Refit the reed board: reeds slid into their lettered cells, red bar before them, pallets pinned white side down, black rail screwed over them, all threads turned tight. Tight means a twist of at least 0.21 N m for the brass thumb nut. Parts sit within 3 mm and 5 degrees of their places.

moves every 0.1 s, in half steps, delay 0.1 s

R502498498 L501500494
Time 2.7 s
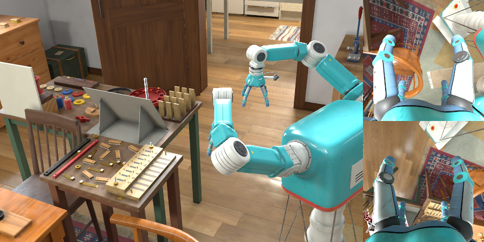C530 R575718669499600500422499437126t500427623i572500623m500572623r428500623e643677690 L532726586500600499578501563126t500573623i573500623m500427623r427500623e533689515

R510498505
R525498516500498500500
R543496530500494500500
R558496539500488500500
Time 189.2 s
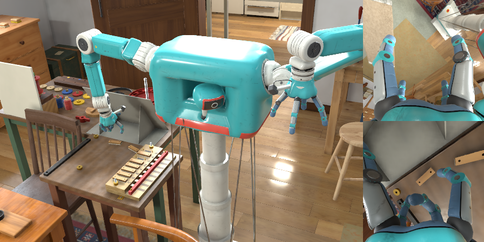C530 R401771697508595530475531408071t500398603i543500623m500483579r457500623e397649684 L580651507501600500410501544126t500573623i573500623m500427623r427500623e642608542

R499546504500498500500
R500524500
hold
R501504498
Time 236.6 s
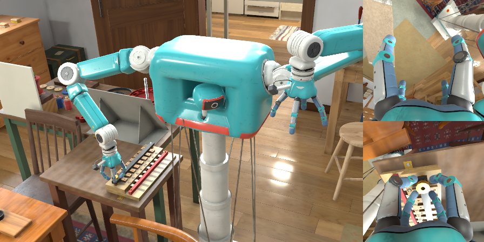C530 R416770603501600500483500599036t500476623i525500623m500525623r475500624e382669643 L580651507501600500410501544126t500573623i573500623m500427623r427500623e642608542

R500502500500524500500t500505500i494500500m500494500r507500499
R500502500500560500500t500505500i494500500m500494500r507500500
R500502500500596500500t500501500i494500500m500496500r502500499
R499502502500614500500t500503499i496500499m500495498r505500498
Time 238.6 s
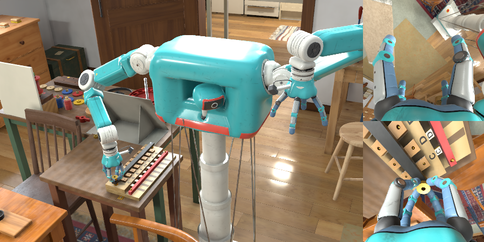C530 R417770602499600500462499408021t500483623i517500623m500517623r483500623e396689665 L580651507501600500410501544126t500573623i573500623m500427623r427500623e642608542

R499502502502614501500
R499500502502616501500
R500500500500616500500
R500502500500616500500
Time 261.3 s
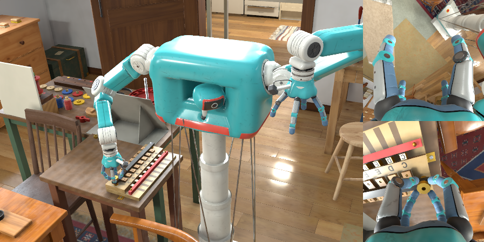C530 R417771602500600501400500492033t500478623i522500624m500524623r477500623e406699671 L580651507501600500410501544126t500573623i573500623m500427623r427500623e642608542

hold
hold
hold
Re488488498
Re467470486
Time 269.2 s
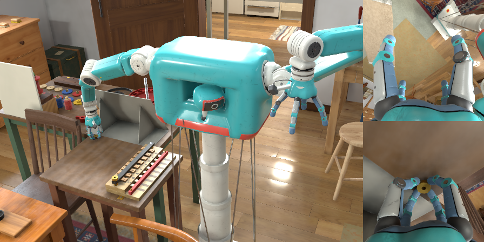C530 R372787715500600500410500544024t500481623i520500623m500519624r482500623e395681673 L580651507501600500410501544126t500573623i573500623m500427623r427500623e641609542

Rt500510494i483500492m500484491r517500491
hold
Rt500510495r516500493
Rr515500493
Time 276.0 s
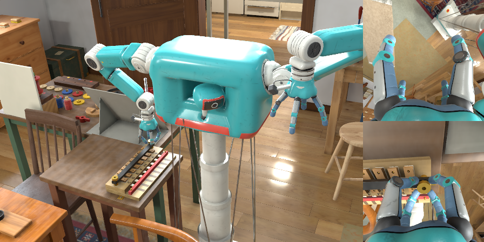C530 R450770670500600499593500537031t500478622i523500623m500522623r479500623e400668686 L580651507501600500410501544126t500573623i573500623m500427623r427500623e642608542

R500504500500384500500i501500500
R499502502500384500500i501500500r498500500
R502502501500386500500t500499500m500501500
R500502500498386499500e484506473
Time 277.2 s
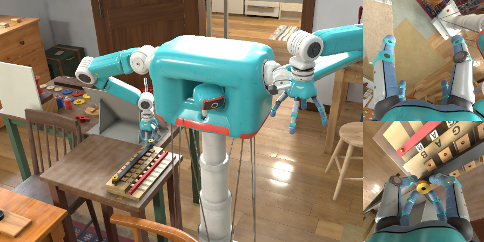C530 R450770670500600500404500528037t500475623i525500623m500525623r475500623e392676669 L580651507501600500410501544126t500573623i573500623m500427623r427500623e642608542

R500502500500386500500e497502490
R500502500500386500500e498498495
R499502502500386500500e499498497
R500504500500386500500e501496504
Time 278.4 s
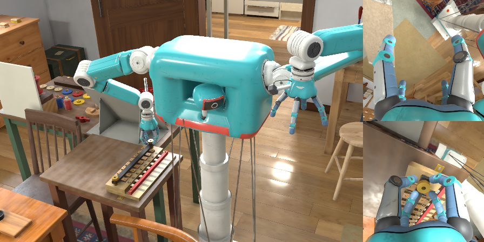C530 R450770671500600499575499434037t500475623i525500623m500525623r475500623e390678664 L580651507501600500410501544126t500573623i573500623m500427623r427500623e642608542

R500502500500434500500
R500502500500476500500
R499502502
hold
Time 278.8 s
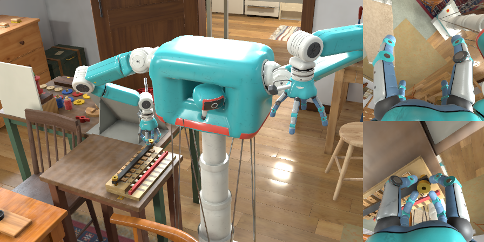C530 R450770670501600499598499478037t500475623i525500623m500525623r475500623e389682658 L580651506501600500410501544126t500573623i573500623m500427623r427500623e642608542

Rt500505500i497500500m500496500r504500500
R500502500500502500500t500506500i496500500r505500500
R500502500500506500500t500506500i496500500m500495500
R502502501500512500500t500506500i496500500m500495500r505500500
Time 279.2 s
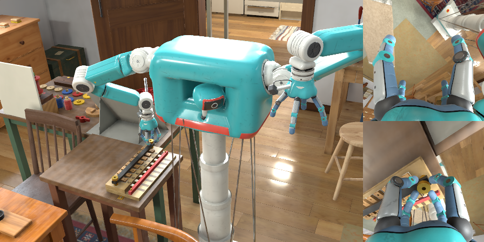C530 R450770671500600499598499479031t500478623i523500623m500523623r477500623e389681658 L580651507501600500410501544126t500573623i573500623m500427623r427500623e642608542

R502502501500524500500t500506500i496500500m500495500r505500500
R502502501500560500500t500501499i496500500m500495500r505500500
R502504501500596500500t500503499i499500500m500499500r501500500
R501504503500612500500t500507497i494500497m500493497r507500497
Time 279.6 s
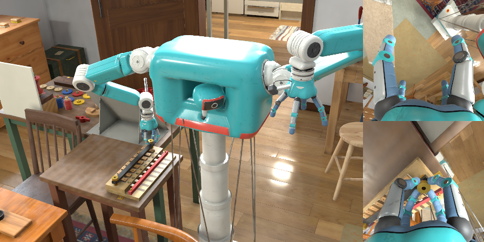C530 R450770671500600499590499456025t500481624i520500623m500520624r481500624e390680661 L580651507501600500410501544126t500573623i573500623m500427623r427500623e642608542

R499504502500616500500t500512495i488500494m500487494r513500493
R502502501500618500500t500514493i484500492m500482491r518500491
R500502500500616500500
R502502501500616500500r516500492
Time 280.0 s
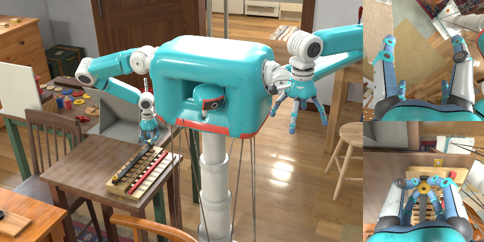C530 R450770671499600499525499403023t500483623i518500622m500519623r482500623e392676670 L580651507501600500410501544126t500573623i573500623m500427623r427500623e642608542

R500502500500618500500
R500502500500616500500
R500502500500614500500
R500502500500616500500
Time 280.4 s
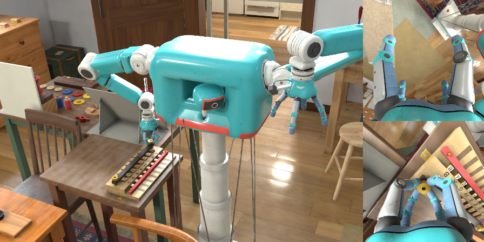C530 R450770671499600500443499418022t500483623i518500622m500519623r482500623e395673676 L580651507501600500410501544126t500573623i573500623m500427623r427500623e642608542

R500502500500616500500
R500502500500616500500
R498502499500616500500
R498502499500616500500
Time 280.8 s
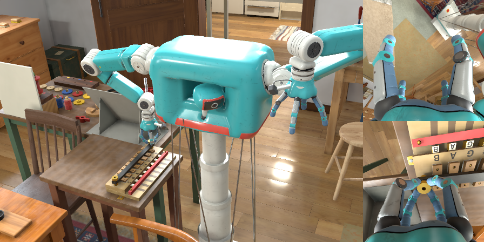C530 R450770671499600500400499491022t500483623i518500622m500519623r482500623e398671681 L580651507501600500410501544126t500573623i573500623m500427623r427500623e642608542

R498502499500616500500
R499502502500616500500
R499502502500616500500
R499502502502616501500
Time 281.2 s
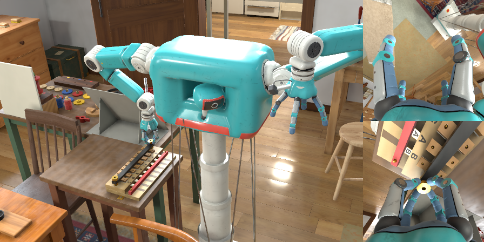C530 R450770671500600500421500562022t500483623i518500622m500519623r482500623e401668686 L580651507501600500410501544126t500573623i573500623m500427623r427500623e642608542

R499502502502616501500
R499502502500618500500
R499502502500618500500
R499502502500616500500
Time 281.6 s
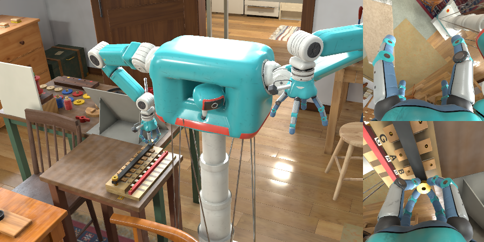C530 R450770670501600500508500600022t500483623i518500622m500518623r482500623e405666692 L580651507501600500410501544126t500573623i573500623m500427623r427500623e642608542

R499502502502616501500e514488515
R499502502502616501500e502492505
R499502502500616500500e499492502
R501502503500616500500e506490508
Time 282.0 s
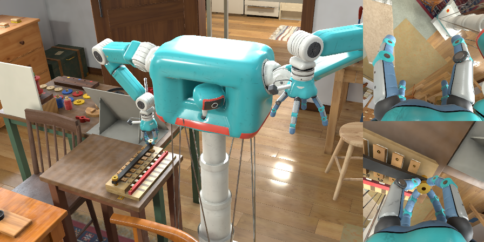C530 R450770670501600500574500567022t500483623i518500622m500518623r482500623e408665695 L580651507501600500410501544126t500573623i573500623m500427623r427500623e642608542

R501502503500608500500
R502502501500568500500
R502502501500526500500
hold
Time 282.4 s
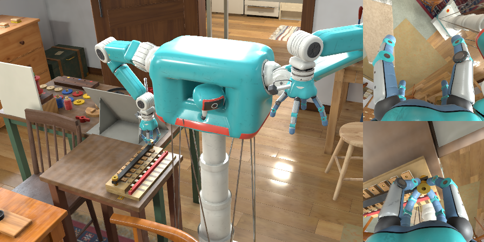C530 R450770671500600499600500493022t500483623i518500622m500518623r482500623e411664698 L580651507501600500410501544126t500573623i573500623m500427623r427500623e642608542

hold
R502502501500496500500t500509496i489500495m500487494r512500494
R502502501500492500500t500503499i496500499m500495498r504500498
R502502501501482498500t500499500i501500500m500501500r499500500
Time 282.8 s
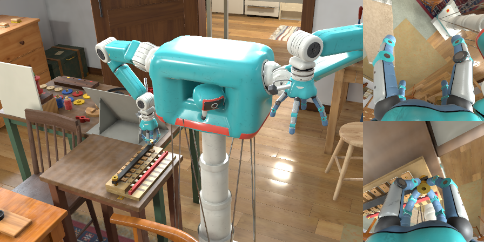C530 R450770671500600499599500489022t500483623i518500622m500518623r482500623e411664698 L580651507501600500410501544126t500573623i573500623m500427623r427500623e642608542

R502502501501466498500t500498500i502500500m500502500r498500500
R503502499500432500500t500497500i504500500m500504500r497500500
R501502498498400499500t500496500i505500500m500505500r496500500
R500502500498388499500t500494499i505500500m500505500r495500500
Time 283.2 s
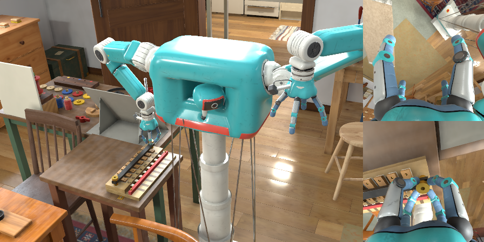C530 R451770671501600499598500518027t500480624i520500622m500520623r480500623e409664696 L580651507501600500410501544126t500573623i573500623m500427623r427500623e642608542

R498502499498386499500
R498502499500386500500t500498500i502500501
R500502500500384500500
R500504500500384500500i501500501
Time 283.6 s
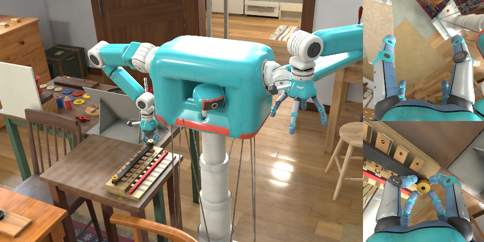C530 R450770671501600500552500586037t500474623i524500623m500525623r475500623e403666690 L580651507501600500410501544126t500573623i573500623m500427623r427500623e642608542

R500504500498386499500
R500502500498386499500
R500502500500386500500
R500502500500386500500
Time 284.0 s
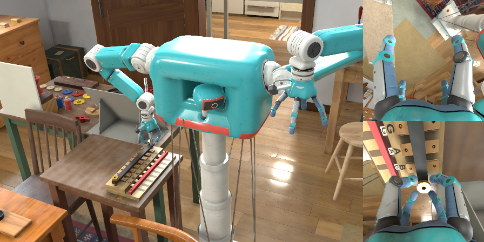C530 R451770671501600500479500598037t500475624i525500624m500525623r475500623e400669685 L580651507501600500410501544126t500573623i573500623m500427623r427500623e642608542

R500502500501386498500
R501502498499384497500e483508471
R501502498498384499500
R500504500500384500500
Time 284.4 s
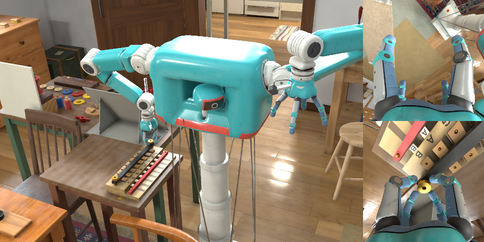C530 R451770671501600501408500538037t500475624i525500624m500525623r475500623e396671680 L580651507501600500410501544126t500573623i573500623m500427623r427500623e642608542

R500504500500386500500
R499502502498384499500
R499502502498386499500
R500502500500386500500
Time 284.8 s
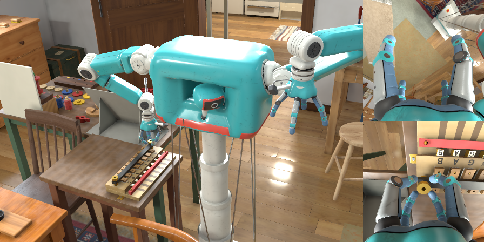C530 R451770671500600501411500454037t500475624i525500624m500525623r475500623e394674674 L580651507501600500410501544126t500573623i573500623m500427623r427500623e642608542

R500502500500384500500
R500502500500386500500e486514463
R500502500500384500500e489510471
R498502499500384500500e493504483
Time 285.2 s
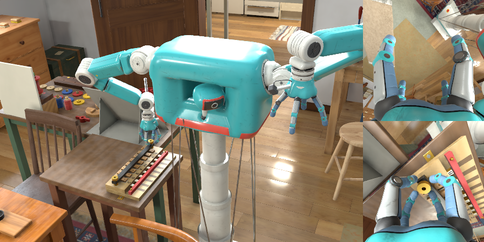C530 R451770671499600500466500406037t500475624i525500624m500525623r475500623e392678667 L580651507501600500410501544126t500573623i573500623m500427623r427500623e642608542

R500504500501384498500e498498495
R500504500499386497500e498494499
R500502500498386499500
R500502500498386499500
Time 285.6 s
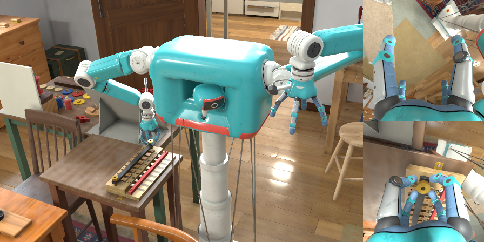C530 R450770671500600499559500419037t500475624i525500624m500525623r475500623e391678665 L580651507501600500410501544126t500573623i573500623m500427623r427500623e642608542

R500502500500392500500e493514466
R500502500500432500500
R500502500500476500500
hold
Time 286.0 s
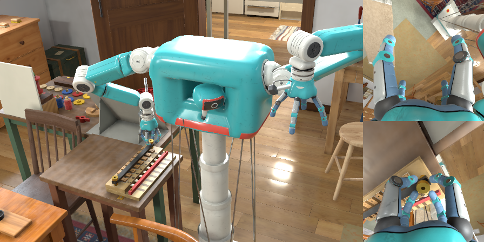C530 R450770671500600499597499477037t500475624i525500624m500525623r475500623e389682659 L580651506501600500410501544126t500573623i573500623m500427623r427500623e642608542

hold
R500502500500504500500t500506500i495500500m500496500r504500500
R500502500500506500500i494500500m500495500r505500500
R499502502500512500500t500506500i494500500m500495500r505500500
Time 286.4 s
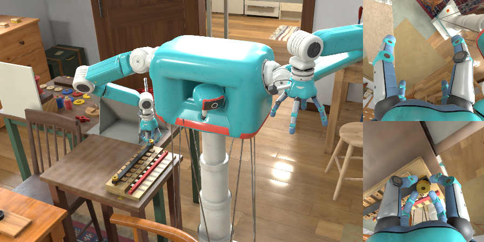C530 R450770671500600499598499478035t500476624i524500624m500524623r475500623e389682659 L580651507501600500410501544126t500573623i573500623m500427623r427500623e642608542

R501502503500524500500t500506500i494500500m500495500r505500500
R502504501500560500500t500502499i494500499m500495500r505500500
R500504500500596500500i494500499m500495500r501500500
R500502500500612500500t500505498i496500498m500497498r504500498
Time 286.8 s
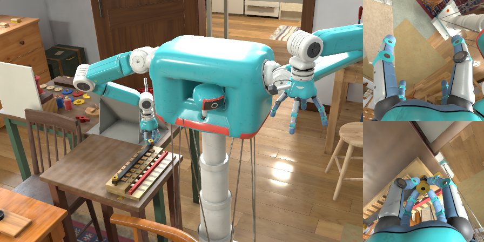C530 R450770671500600499590500456024t500481624i518500624m500519624r480500624e390680662 L580651507501600500410501544126t500573623i573500623m500427623r427500623e642608542

R500502500500616500500t500510496i491500495m500491495r510500495
R500502500500616500500t500513495i485500492m500485492r516500492
R500502500500616500500t500513494i484500491m500483491r517500491
R500502500500616500500i484500492
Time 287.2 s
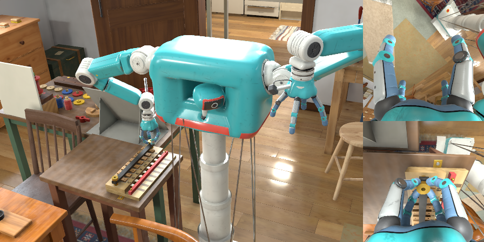C530 R451771671499600499525499403021t500484623i516500623m500518623r481500623e392676670 L580651507501600500410501544126t500573623i573500623m500427623r427500623e642608542

R500500500500616500500r516500492
R500500500500616500500
R500500500500616500500
R499500502500616500500
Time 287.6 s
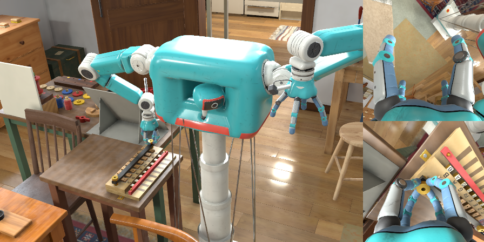C530 R451771671499600500443499418021t500484623i516500623m500518623r482500623e395674676 L580651507501600500410501544126t500573623i573500623m500427623r427500623e642608542

R499500502500618500500
R499500502502618501500
R499500502502616501500
R499500502500616500500
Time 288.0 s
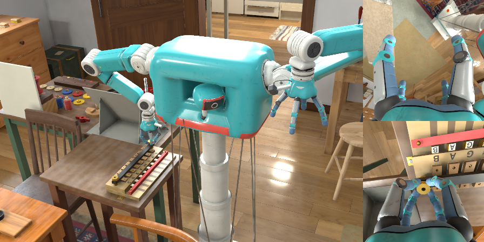C530 R451771670499600500402499480021t500484623i516500623m500518623r482500622e398671682 L580651507501600500410501544126t500573623i573500623m500427623r427500623e642608542

R501500504500616500500
R501500504500616500500
R501500503500616500500
R501502503502616501500
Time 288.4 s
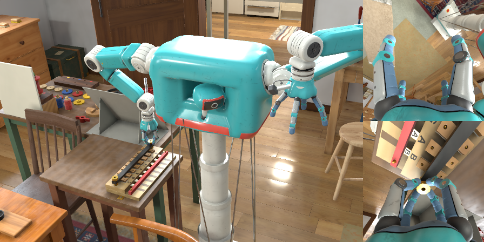C530 R450771670500600500429500570021t500484623i516500623m500518623r482500622e401669687 L580651507501600500410501544126t500573623i573500623m500427623r427500623e642608542

R503502503503616499500
R503500503500616500500
R503500503500616500500
R503500503500616500500e516484521
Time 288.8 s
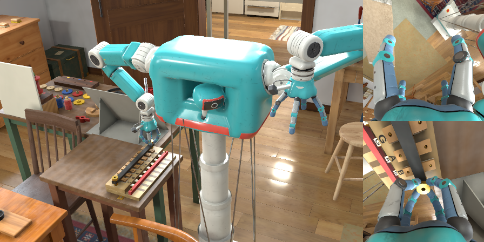C530 R450771670500600500508500600021t500484623i516500623m500518623r482500623e405666692 L580651507501600500410501544126t500573623i573500623m500427623r427500623e642608542

R504500501500616500500e511490512
R504500501501616498500e504490506
R504500501501616498500e501492503
R504500501500616500500
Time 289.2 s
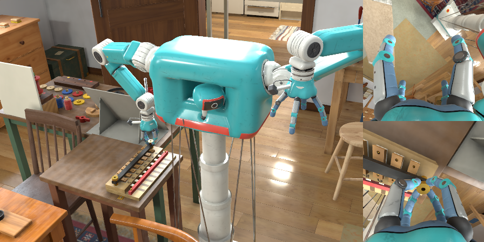C530 R450771671500600499581500558021t500484623i516500623m500518623r482500623e408665695 L580651507501600500410501544126t500573623i573500623m500427623r427500623e642608542

R503500499500608500500e520488520
R503500499500568500500t500511495i486500493m500485493r514500493
R503500499500524500500t500512494i484500492m500484491r516500492
hold
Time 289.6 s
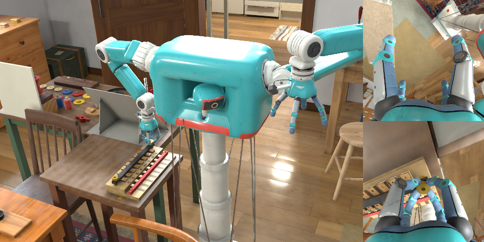C530 R450771671500600499600500490021t500484623i516500623m500518623r482500623e412664698 L580651507501600500410501544126t500573623i573500623m500427623r427500623e642608542

hold
Rt500509496i488500495m500488495r512500495
R503500499501494498500t500503499i496500499m500496499r504500499
R503500499501480498500t500499500i501500500m500501500r499500500
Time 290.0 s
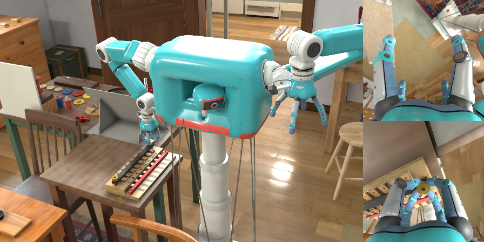C530 R450771671500600499599500489021t500483623i516500623m500517622r482500623e412664699 L580651507501600500410501544126t500573623i573500623m500427623r427500623e642608542

R503500497498464499500t500498500i502500500m500502500r498500500
R503502497498432499500t500497499i503500499m500503499r497500499
R501502496498402499500t500497499i504500499m500505499r496500499
R499502497500386500500t500494499i507500499m500505500r494500500
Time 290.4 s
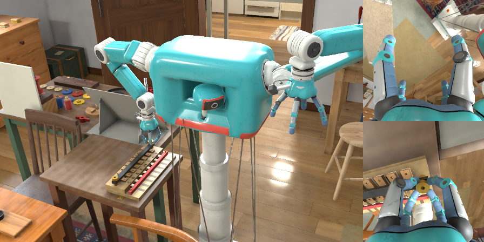C530 R451771671501600499599500517027t500479624i519500623m500519623r480500623e409665696 L580651507501600500410501544126t500573623i573500623m500427623r427500623e642608542

R498502499500384500500t500495499i507500500m500504501r496500501
R500502500498384499500t500497500i505500500m500503501
R500502500498386499500i502500500
R498504499498386499500t500501500
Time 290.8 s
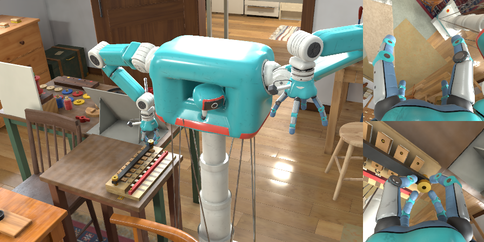C530 R451770670501600499552500586037t500474623i526500623m500524623r475500623e404667690 L580651507501600500410501544126t500573623i573500623m500427623r427500623e642608542

R498504499498384499500i499500500
R499502502499384502500
R500502500499384502500
R500502500498384499500
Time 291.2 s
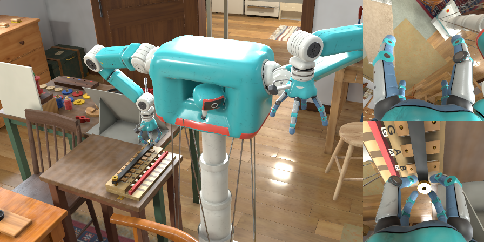C530 R451771670501600500469500595037t500475623i526500623m500525623r474500623e400669685 L580651507501600500410501544126t500573623i573500623m500427623r427500623e642608542

R500502500498386499500
R500502500500384500500
R500502500500386500500
R500502500500386500500
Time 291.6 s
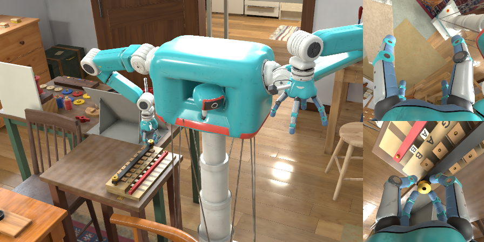C530 R451771670501600500412501548037t500475623i525500623m500525623r474500623e397671680 L580651507501600500410501544126t500573623i573500623m500427623r427500623e642608542

R500504500498386499500e484510469
R500504500498384499500
R500502500500386500500
R500502500500386500500
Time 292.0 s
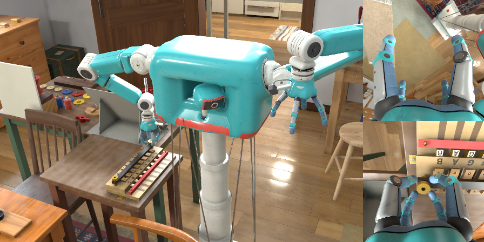C530 R451771670500600500411500454037t500475623i525500623m500525623r474500623e394674674 L580651507501600500410501544126t500573623i573500623m500427623r427500623e642608542

R500502500500384500500
R500502500500386500500
R500502500498384499500
R500502500498384499500e495504485
